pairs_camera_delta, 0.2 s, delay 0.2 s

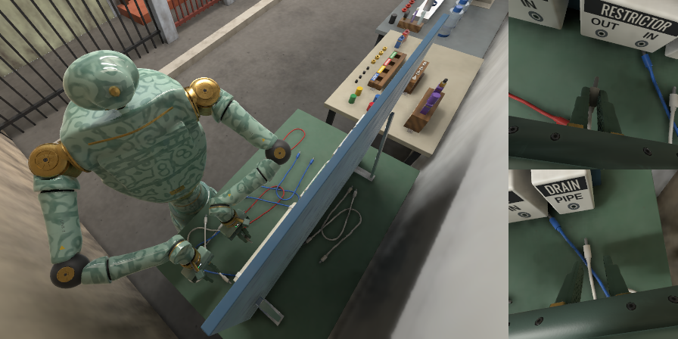R -156 402 909, 47 66 58, -56 74 -39, 30. L -33 282 985, 44 70 56, -63 69 -36, 13. Base. Camera 1859, -6 -51 -86

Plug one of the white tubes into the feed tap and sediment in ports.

R: position x=+11 y=-9 z=+4 rotation rx=+0.1 ry=+1.4 rz=+2.4 | L: position x=+21 y=-2 z=+0 grip=-13 | base forward=+0 left=+0 turn_left=+0.0
